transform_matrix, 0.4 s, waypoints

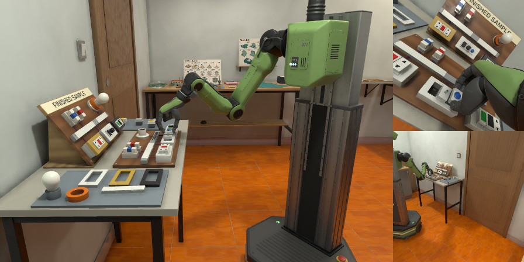R 528 -319 871, 2 -1 -100, 81 -58 2, 26, tips 16 27 124, 23 68 125, 7 68 125, -11 43 56. Base. Camera 1103 672 1200, -56 -78 -28, -81 59 -1
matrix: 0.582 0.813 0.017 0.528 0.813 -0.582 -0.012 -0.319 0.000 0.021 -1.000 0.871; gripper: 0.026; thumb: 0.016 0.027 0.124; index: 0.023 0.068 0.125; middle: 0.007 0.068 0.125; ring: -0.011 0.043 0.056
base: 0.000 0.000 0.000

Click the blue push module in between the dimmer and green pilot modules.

matrix: 0.583 0.812 0.017 0.528 0.813 -0.583 -0.015 -0.319 -0.002 0.023 -1.000 0.865; gripper: 0.011; thumb: 0.019 0.060 0.110; index: 0.021 0.051 0.120; middle: 0.006 0.053 0.118
